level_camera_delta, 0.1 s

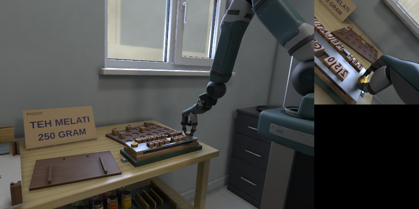R 158 297 884, 0 100 -1, -60 1 80, 11, tips 14 29 125, 17 65 126, 7 44 70. Base. Camera 365, 1 20 98, 100 -5 0

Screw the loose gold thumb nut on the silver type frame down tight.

R500500500500500500489t504499500i498501500m500500500 B500500500
